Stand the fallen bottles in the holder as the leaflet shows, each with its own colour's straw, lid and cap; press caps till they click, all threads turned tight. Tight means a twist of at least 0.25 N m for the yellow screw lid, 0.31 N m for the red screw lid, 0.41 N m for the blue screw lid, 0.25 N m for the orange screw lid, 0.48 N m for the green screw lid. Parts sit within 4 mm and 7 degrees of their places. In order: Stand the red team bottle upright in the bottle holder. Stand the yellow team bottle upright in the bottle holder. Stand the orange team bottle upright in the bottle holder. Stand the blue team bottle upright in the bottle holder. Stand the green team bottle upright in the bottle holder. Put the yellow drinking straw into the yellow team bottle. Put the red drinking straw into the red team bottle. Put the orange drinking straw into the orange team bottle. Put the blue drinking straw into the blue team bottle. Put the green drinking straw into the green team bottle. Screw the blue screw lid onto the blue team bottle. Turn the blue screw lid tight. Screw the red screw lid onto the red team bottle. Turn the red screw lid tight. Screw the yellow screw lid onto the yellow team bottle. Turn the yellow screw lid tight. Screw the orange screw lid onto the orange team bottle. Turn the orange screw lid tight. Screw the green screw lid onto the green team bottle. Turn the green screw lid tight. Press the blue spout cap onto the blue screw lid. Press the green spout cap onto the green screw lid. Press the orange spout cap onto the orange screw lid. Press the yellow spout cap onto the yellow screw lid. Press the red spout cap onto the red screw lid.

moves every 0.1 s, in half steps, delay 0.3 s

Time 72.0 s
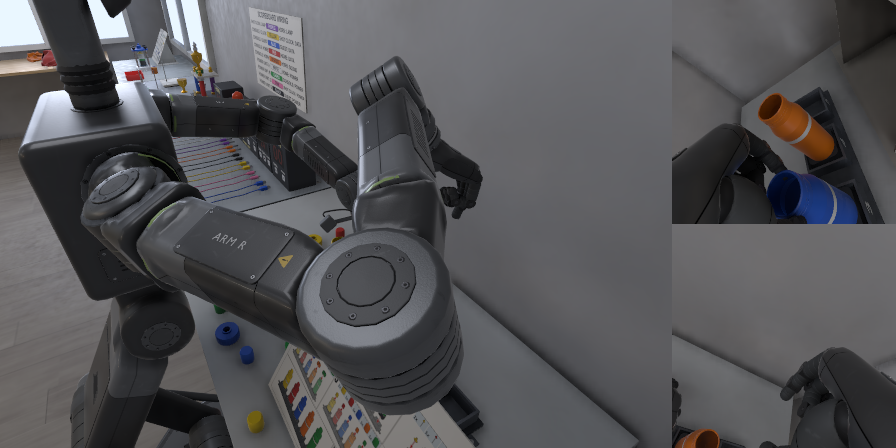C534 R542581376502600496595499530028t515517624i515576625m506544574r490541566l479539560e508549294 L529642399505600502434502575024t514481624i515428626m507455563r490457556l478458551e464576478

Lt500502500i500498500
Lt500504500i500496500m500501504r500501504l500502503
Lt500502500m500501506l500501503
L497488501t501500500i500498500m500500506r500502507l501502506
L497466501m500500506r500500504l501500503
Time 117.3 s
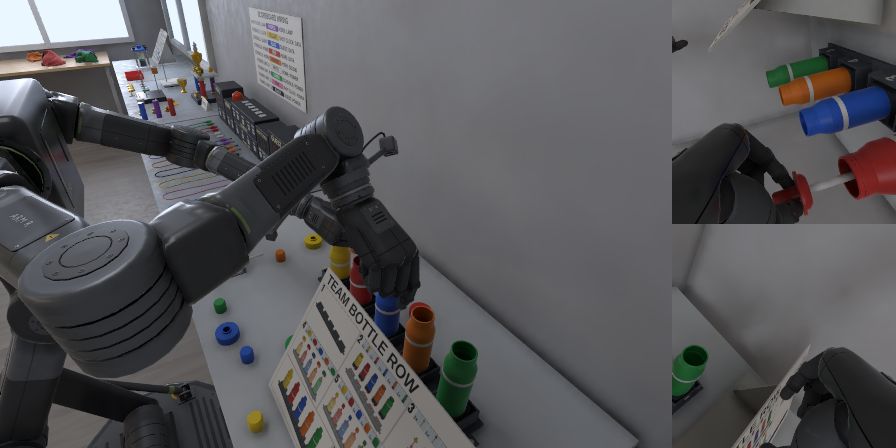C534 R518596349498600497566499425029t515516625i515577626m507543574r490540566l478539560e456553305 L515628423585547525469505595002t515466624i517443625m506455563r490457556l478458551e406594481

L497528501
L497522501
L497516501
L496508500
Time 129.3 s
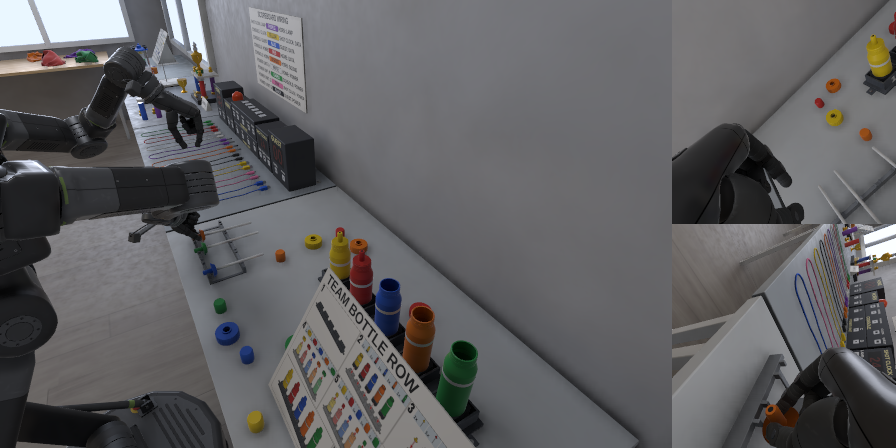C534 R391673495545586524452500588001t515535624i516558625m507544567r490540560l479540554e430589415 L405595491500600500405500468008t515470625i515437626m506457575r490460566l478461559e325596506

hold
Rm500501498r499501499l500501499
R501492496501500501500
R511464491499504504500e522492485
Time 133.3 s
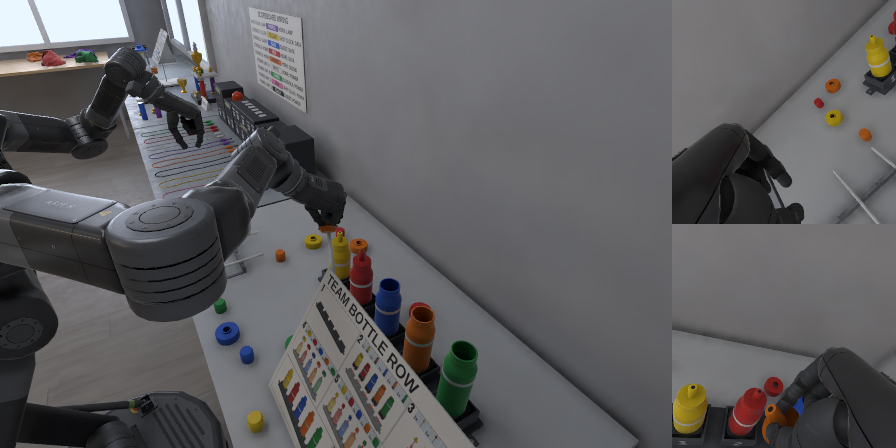C534 R497609415505597525599493508002t515535624i516558625m507545563r490543556l478541551e460558323 L405595491500600500405500468008t515470625i515437626m506457575r490460566l478461559e325596506

R521480473511540489500
R521482476511538488500e503494508
R521482476511538489500
R521482476513538487500
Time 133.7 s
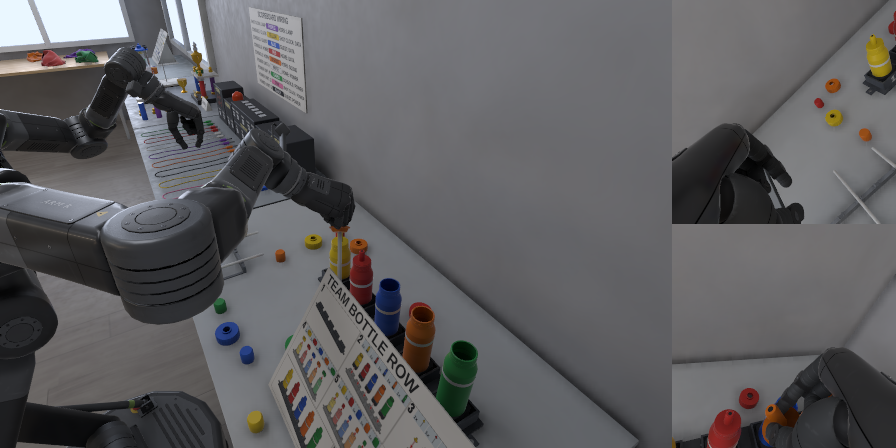C534 R503606410519593530597486481002t515535624i516558625m507545563r490543556l478541551e460558322 L405596491500600500405500468008t515470625i515437626m506457575r490460566l478461559e325596506

R519484477513540487500
R519484477513540487500
R521482478510538487500
R522482477510538487500
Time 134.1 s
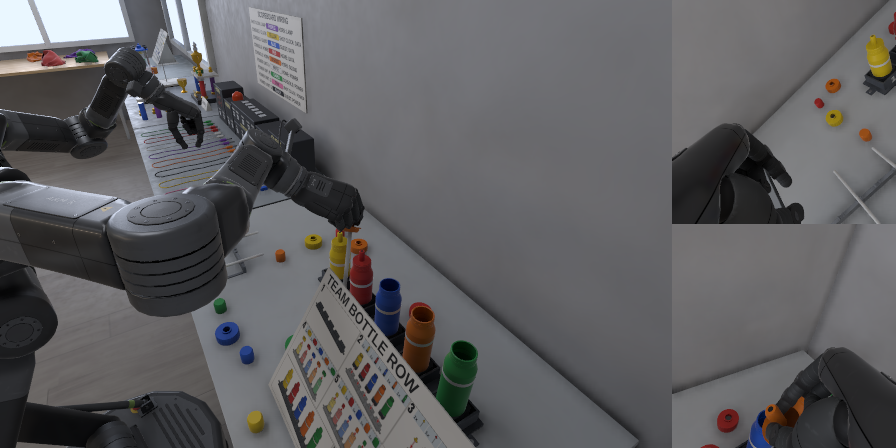C534 R509603405534589531587482455002t515535624i516558625m507545563r490543556l478541551e460557323 L406596491500600500405500468008t515470625i515437626m506457575r490460566l478461559e325596506

R521484478511538486500
R521484478513540487500
R521482478511538486500
R521482478511538486500
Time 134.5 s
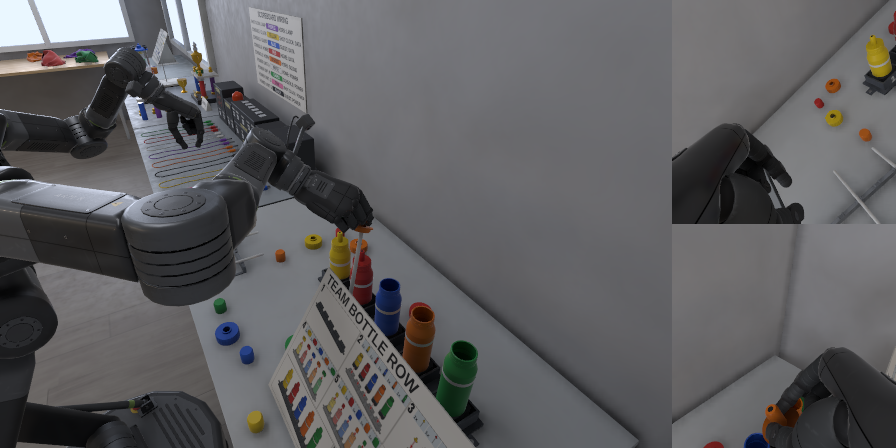C534 R514599400550583526571479432002t515535624i516558625m507545563r490543556l478541551e462558327 L406596491500600500405500468008t515470625i515437626m506457575r490460566l478461559e325596506

R522482477511538486500e506488528
R522484477511538486500e506476531
R525480477511538486500e506470537
R525482477511538486500e505468538
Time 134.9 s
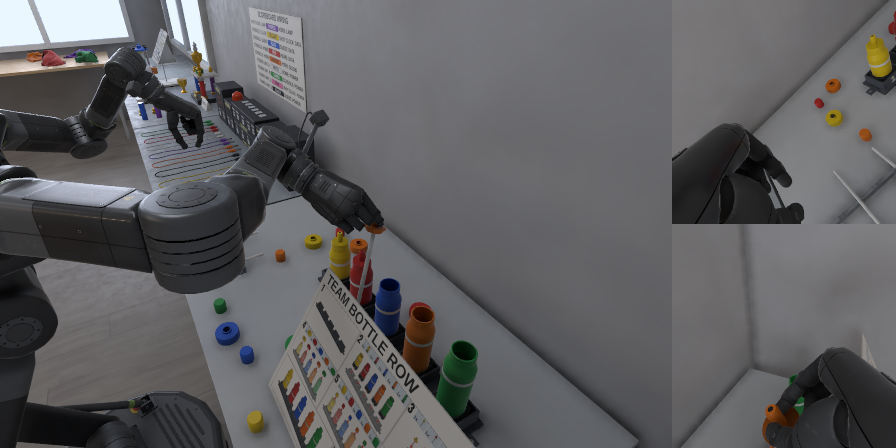C534 R519597396563576518549480415002t515535624i516558625m507545563r490543556l478541551e463558332 L405596491500600500405500468008t515470625i515437626m506457575r490460566l478461559e325596506

R526480476511540486500e503468540
R528482474511538486500e502470538
R529478473511538486500e502480535
R531480471511538486500e502490532
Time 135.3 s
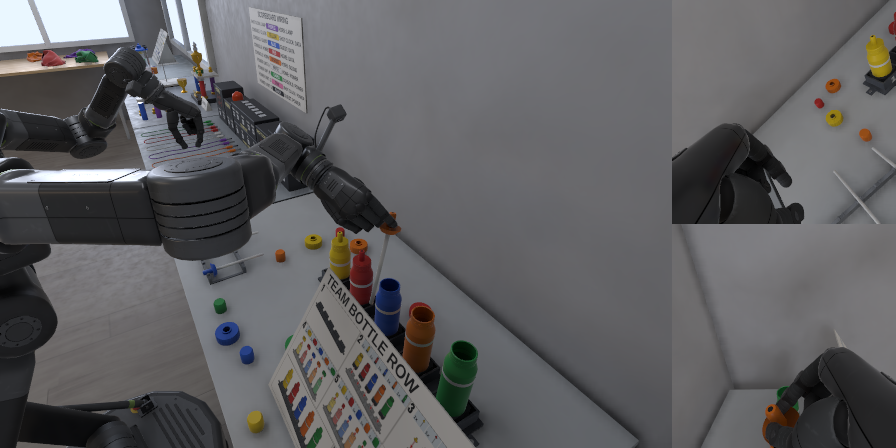C534 R525593390573568506523483404002t515535624i516558625m507545563r490543556l478541551e464553338 L405596491500600500405500468008t515470625i515437626m506457575r490460566l478461559e325596506

R532480470511538486500e503500534
R538482467510538484500e502492541
R538482467508536486500e502496541
R524486478507524490500e500496528
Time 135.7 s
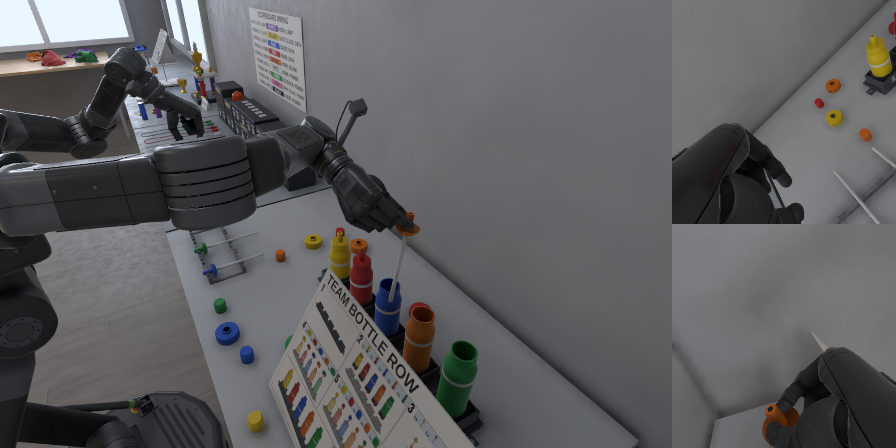C534 R532590384579561491496490401002t515535624i516558625m507545563r490543556l478541551e465549345 L405595491500600500405500468008t515470625i515437626m506457575r490460566l478461559e325596506

hold
R499496499
Rt501515495i502486495
hold
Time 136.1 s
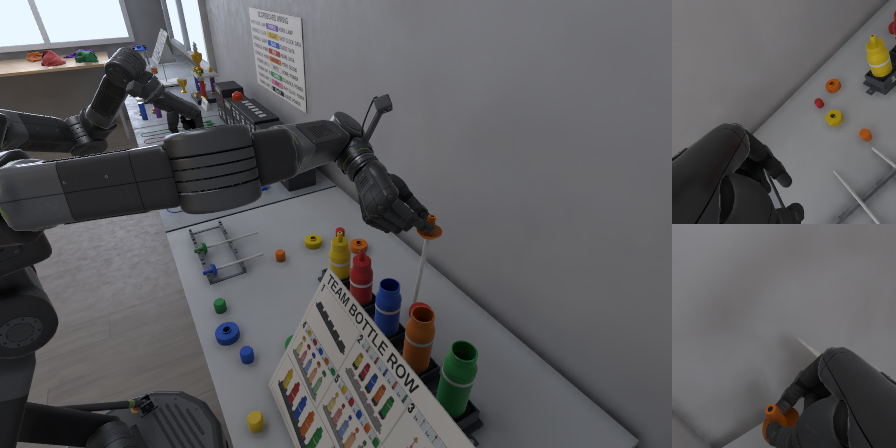C534 R538587379580555477475496403002t516535624i516558625m507545563r490543556l478541551e465548351 L406596491500600500405500468008t515470625i515437626m506457575r490460566l478461559e325596506

R503504497500506497500
R514516488504518493500
R515518487506522491500
R508510491
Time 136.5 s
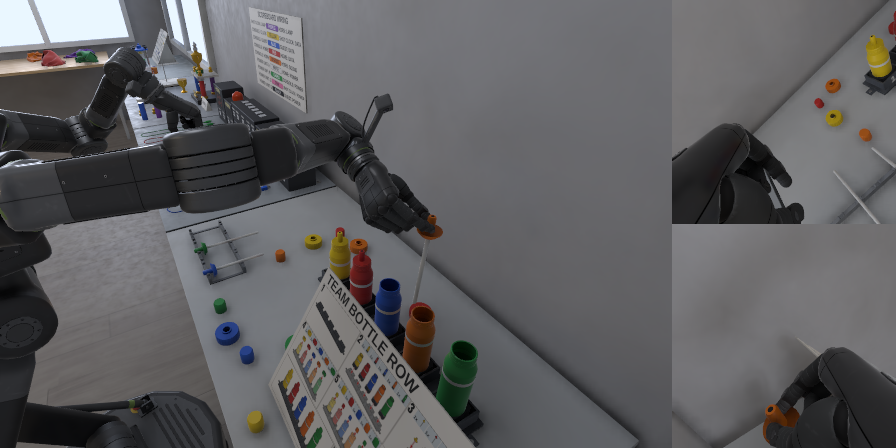C534 R538587378580555477475497403002t515535624i516558625m507545563r490543556l478541551e465548351 L405595491500600500405500468008t515470625i515437626m506457575r490460566l478461559e325596506

hold
hold
hold
hold
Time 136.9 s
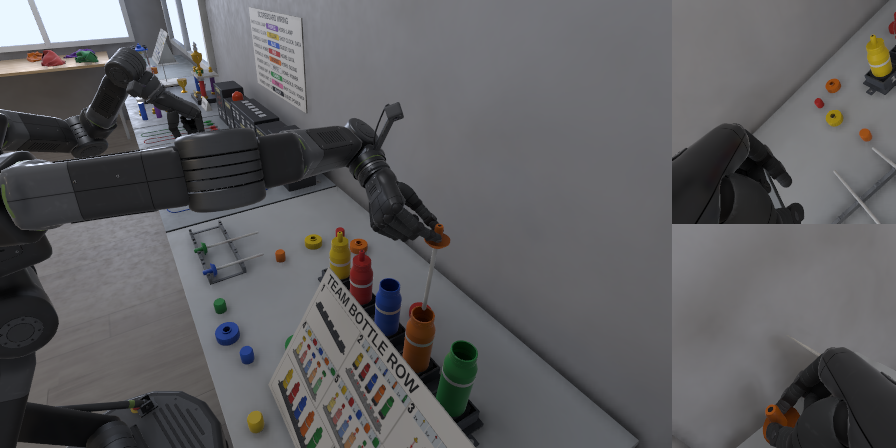C534 R541590377580553470465500406002t515535624i516558625m507545563r490543556l478541551e466551356 L406596491500600500405500468008t515470625i515437626m506457575r490460566l478461559e325596506

R497496500500502500500
R496496501499502499500
R493496502499500496500
R493506502497500494500
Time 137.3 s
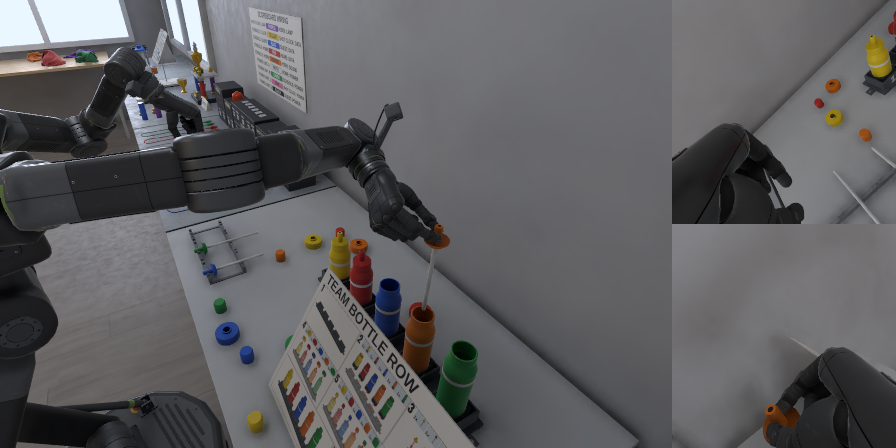C534 R541590376580552470465500406002t515535624i516558625m507545563r490543556l478541551e466551356 L405595491500600500405500468008t515470625i515437626m506457575r490460566l478461559e325596506

R494526500
R496552501
R497572500
R497586500
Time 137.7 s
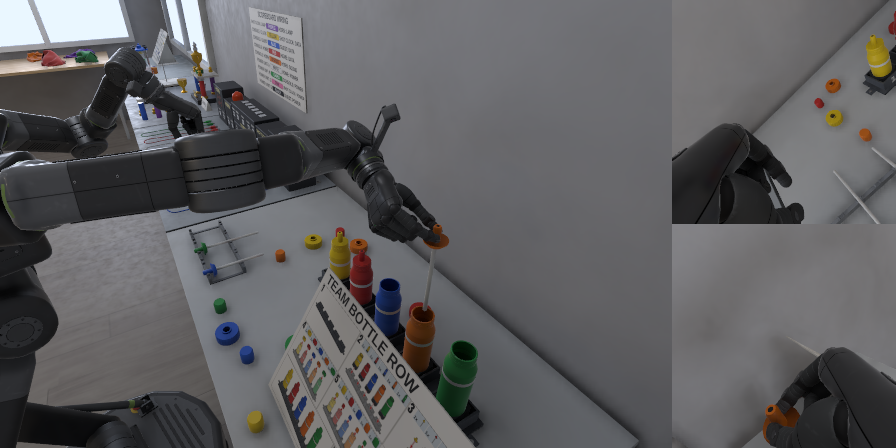C534 R540591376581550469464500407002t515535624i516558625m507545563r490543556l478541551e466551356 L405596491500600500405500468008t515470625i515437626m506457575r490460566l478461559e325596506

R497594500
R497590500
R496582499
R496566501
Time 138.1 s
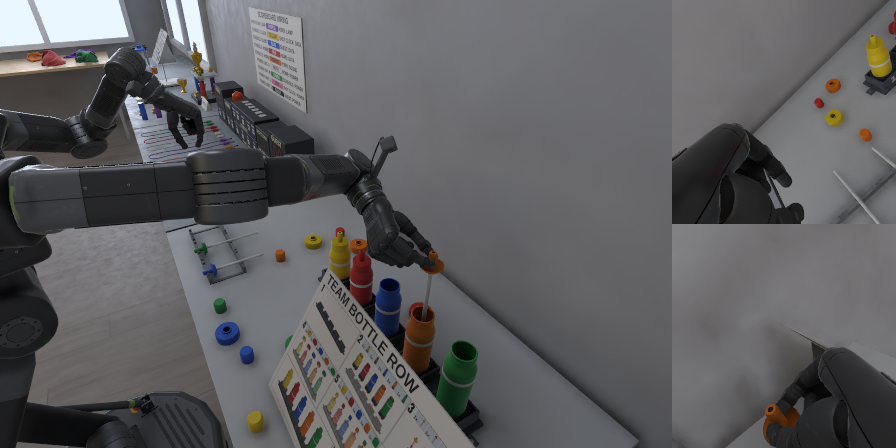C534 R541606376581550468464500407002t515535624i516558625m507545563r490543556l478541551e466558359 L406596491500600500405500468008t515470625i515437626m506457575r490460566l478461559e325596506

R494556500
R496546501
R497538500
R497530500
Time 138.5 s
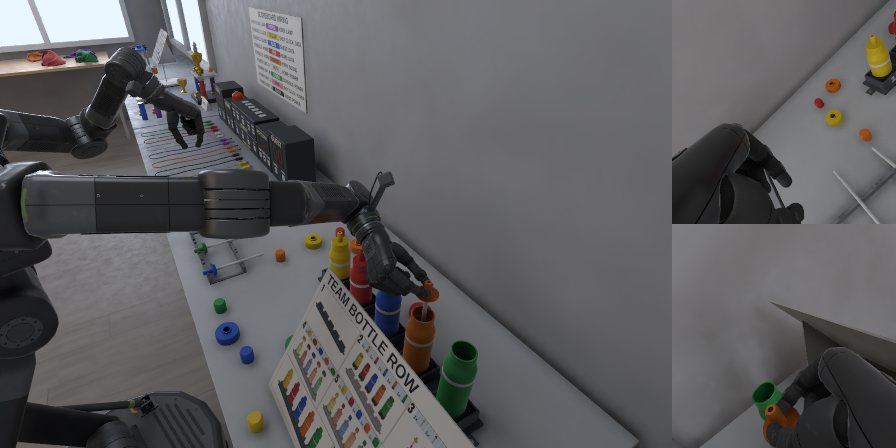C534 R541622376581550468464500407002t515535624i516558625m507545563r490543556l478541551e465567363 L405596491500600500405500468008t515470625i515437626m506457575r490460566l478461559e325596506

R496528499
R496522499
R497518500
R497510500
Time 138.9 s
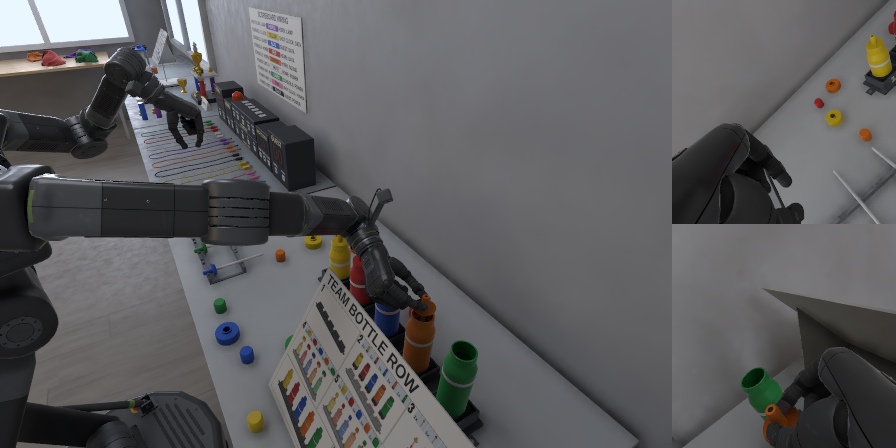C534 R541630377581550468464500407002t515535624i516558625m507545563r490543556l478541551e464573366 L405596491500600500405500468008t515470625i515437626m506457575r490460566l478461559e325596506

R497504500
hold
hold
R497498500500498500500t502511497i502489496
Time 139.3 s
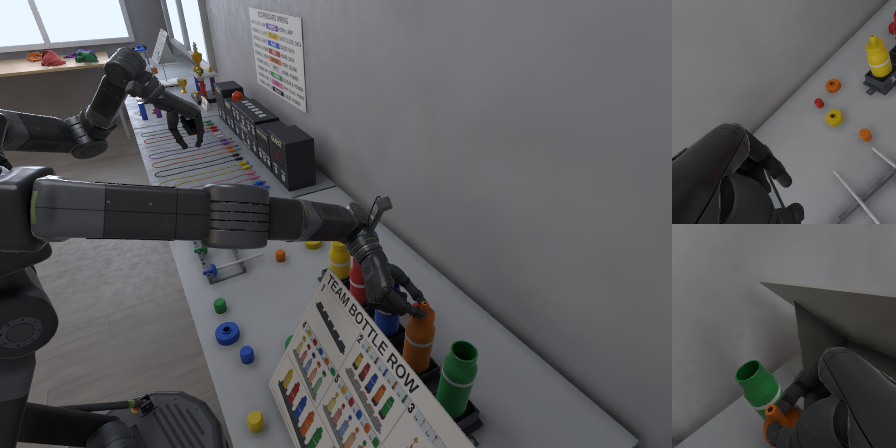C534 R540634377581550469464500407002t515535624i516558625m507545563r490543556l478541551e463576368 L405596491500600500405500468008t515470625i515437626m506457575r490460566l478461559e325596506

R497496500t501504499i501496499
R499496499500498500500t500499500i500501500
Rt500499500
R497496500t500498500i500502500
Rt500498500i500502500
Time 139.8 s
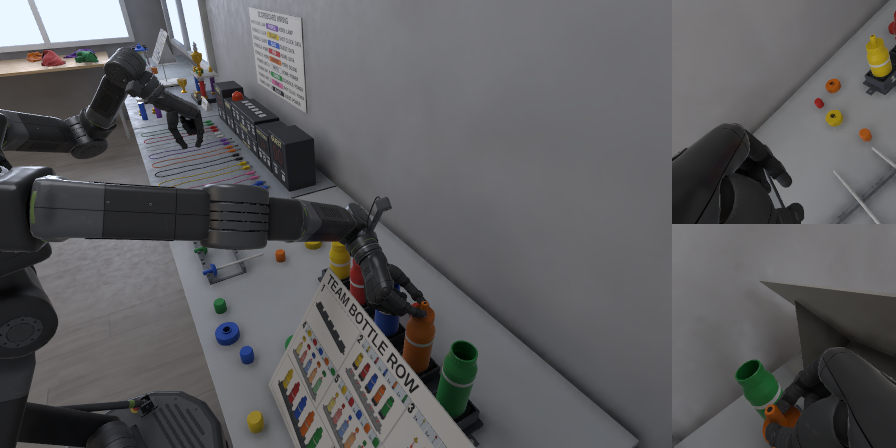C534 R540634377581550469465500406003t515534625i516559625m507545563r490543556l478541551e464576367 L405596491500600500405500468008t515470625i515437626m506457575r490460566l478461559e325596506

Ri500502500
Rt500498500i499501500m500500501r500500501
Rm500500502r500499502l500499504
Ri500501500m500499507r500498506l500499503
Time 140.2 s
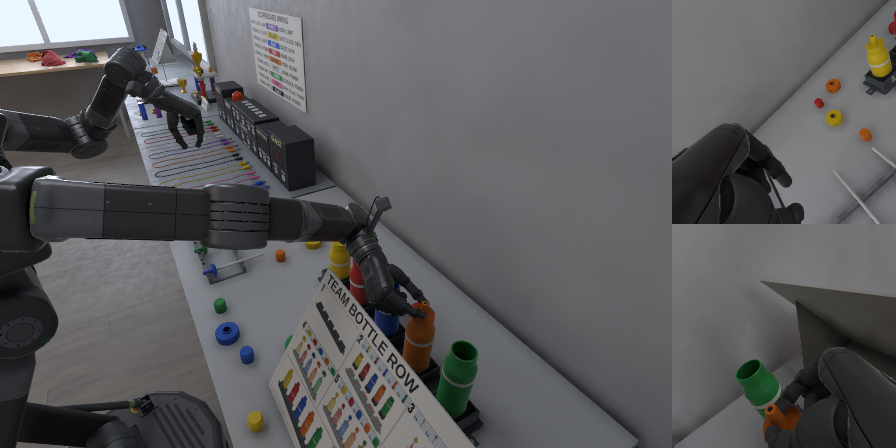C534 R540634377581550470465500406007t515531625i516562625m507545563r490543556l478541551e464575367 L405596491500600500405500468008t515470625i515437626m506457575r490460566l478461559e325596506

Ri500501500m500499505r500499504l501498506
R494494500m500498505r500497504l501499504
Rm499499504r500498503l500500503
Rr500499503l500500502
hold
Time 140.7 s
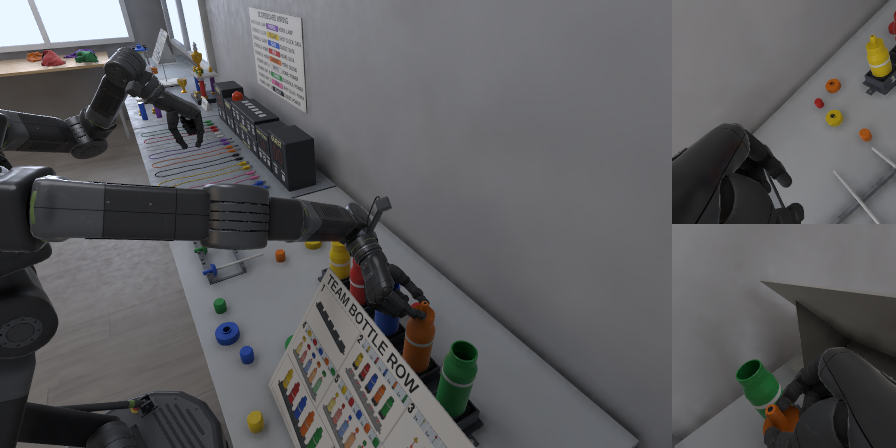C534 R540634377581550470465500406008t515530625i515563625m507543568r490541561l478539556e464575367 L405596491500600500405500468008t515470625i515437626m506457575r490460566l478461559e325596506

Rm500501502r500501502
Rl501500501
R487480504501502501500t500499500i500501500m500501502
R469450512504504504500
R452420521512512511500
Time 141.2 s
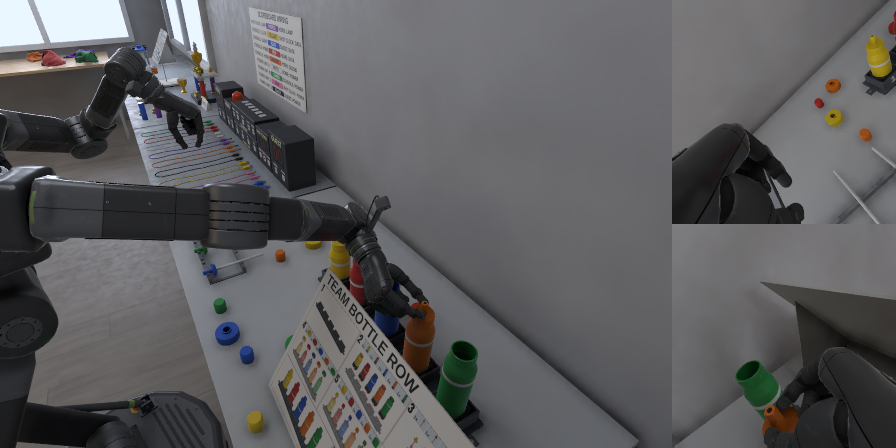C534 R540633377581550470465500406008t515530625i515563625m506542572r490540565l478539559e464575367 L405596491500600500405500468008t515470625i515437626m506457575r490460566l478461559e325596506

R444402526520520519500
R440392534527528526500e504426496 Le501500499
R434386542533536532500e497414514
R426394551537540533500e492406531
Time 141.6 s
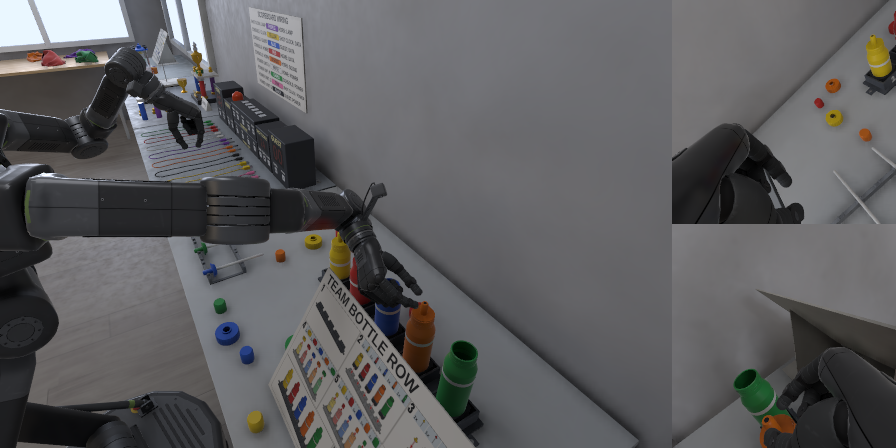C534 R535626379578554469462502408010t515529625i516565625m506543574r490540566l479539560e465569363 L406596491500600500405500468008t515470625i515437626m506457575r490460566l478461559e325596506

R415408562540544536500e482402541
R404426571543546539500e477408544
R399442575544548537500e478428537
R397456578546548536500e485454516
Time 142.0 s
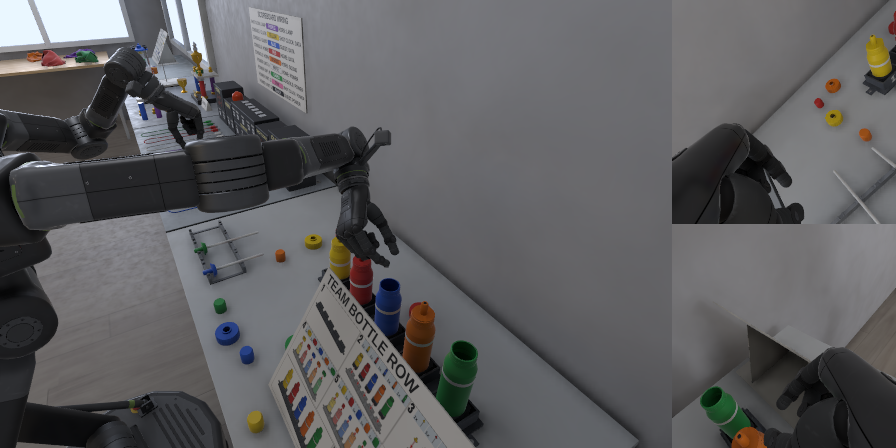C534 R522606387559574467442511419010t515529625i516565625m506543574r490540566l479539560e465553364 L405596491500600500405500468008t515470625i515437626m506457575r490460566l478461559e325596506

R394464578546548536500e494476494
R394470575544548535500
R394474575543548533500
R392474577542548529500
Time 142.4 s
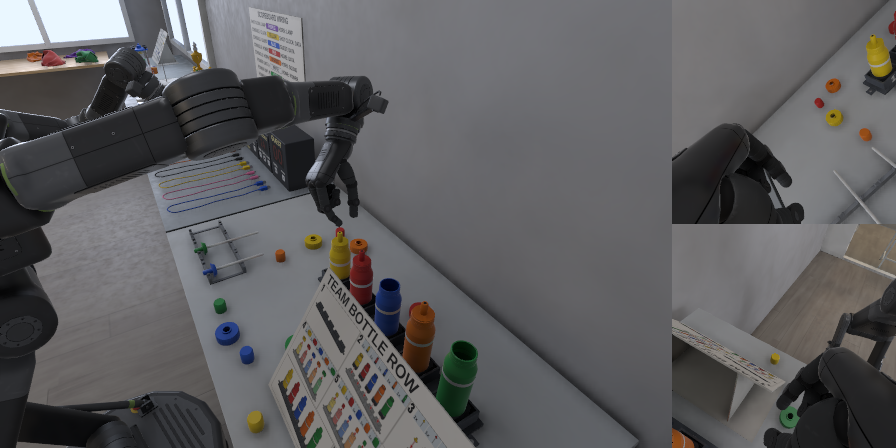C534 R502595402530593479417514445010t515529625i516565625m506543574r490540566l479539560e461538369 L405596491500600500405500468008t515470625i515437626m506457575r490460566l478461559e325596506

R391474578540548528500
R388474578539546523500e505498446
R388474578536544521500
R387474580531542516500
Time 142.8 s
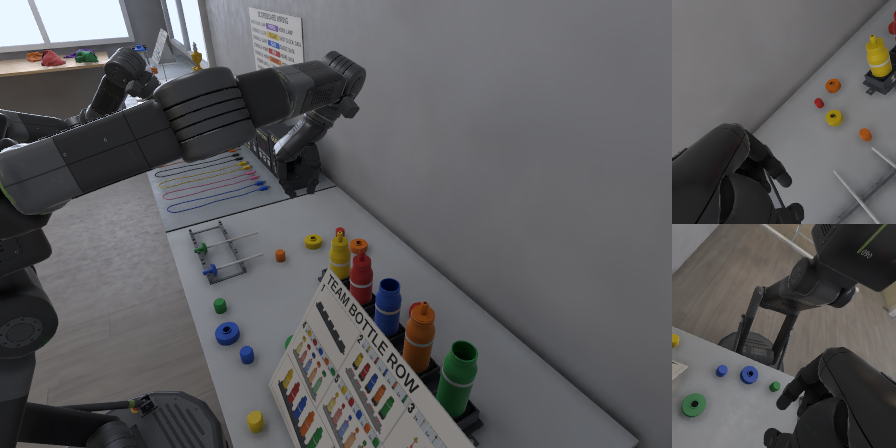C534 R481591418506600501403506477010t515529625i516565625m506543574r490540566l479539560e462537362 L405596491500600500405500468008t515470625i515437626m506457575r490460566l478461559e325596506

R385474581530542515500
R385478581527540512500
R383480581524540509500e494482494
R380490578521538507500
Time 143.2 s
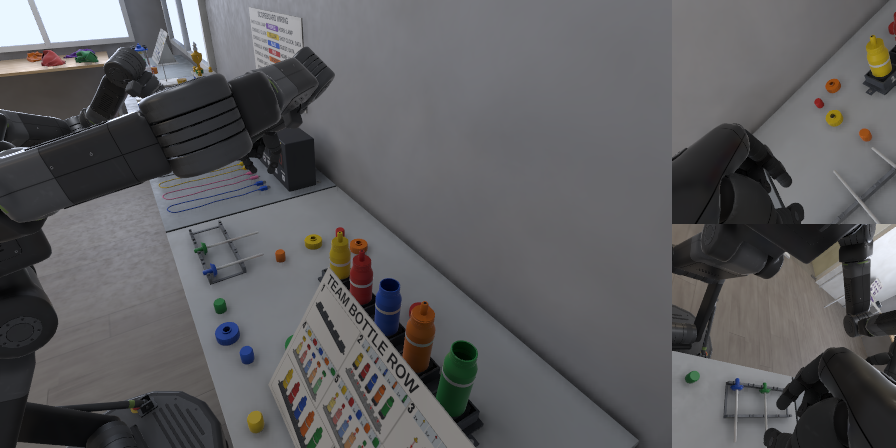C534 R460586434497597524400496507010t515529625i516565625m506543574r490540566l479539560e463536353 L405595491500600500405500468008t515470625i515437626m506457575r490460566l478461559e325596506

R378506574518536504500
R384538560514536503500
R393570544511536500500
R410598521510534498500
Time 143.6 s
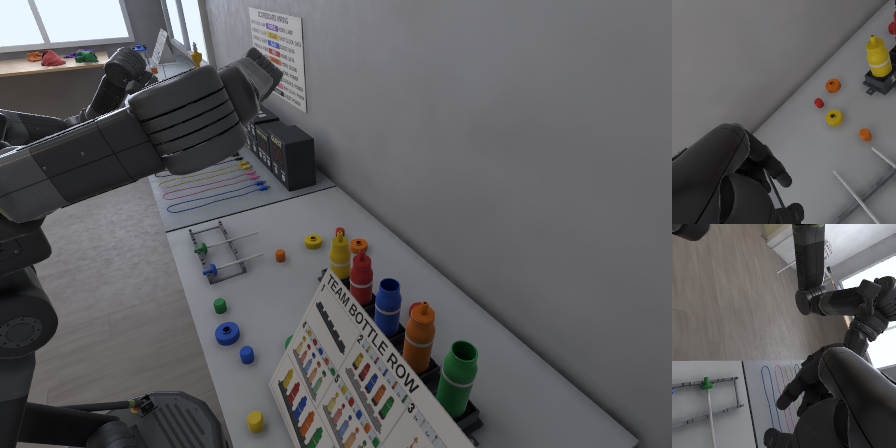C534 R438583451500592539406487531010t515529625i516565625m506543574r490540566l479539560e461533351 L405595491500600500405500468008t515470625i515437626m506457575r490460566l478461559e325596506

R426618501508532497500
R445626485504532496500
R459630477503532494500e437468631
R466632475501532490500e469532621
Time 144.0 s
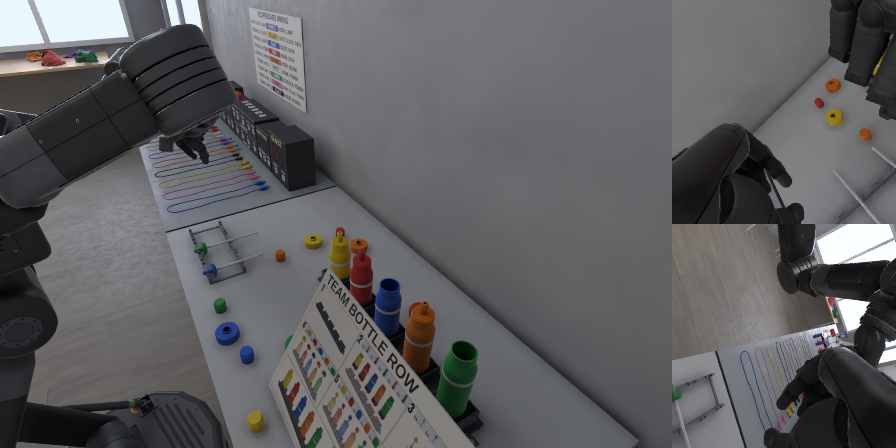C534 R418595460510589544415485551010t515529625i516565625m506543574r490540566l479539560e457525361 L405596491500600500405500468008t515470625i515437626m506457575r490460566l478461559e325596506

R470634474498532490500e500590603
R471634472496532487500e514626589
R468632472494530489500e520658569
R467626474494526489500e521674545
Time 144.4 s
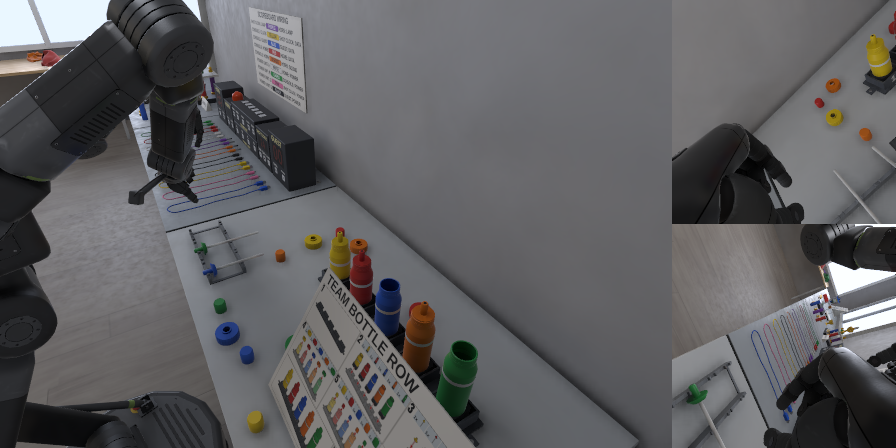C534 R409620458522588542428486568010t515529625i516565625m506543574r490540566l479539560e447519385 L405596491500600500405500468008t515470625i515437626m506457575r490460566l478461559e325596506

R471612478494522492500e517670517 Le501500499
R477596483494518492500e510652498
R486582489496516493500e505634483
R493560493497510494500e501596482
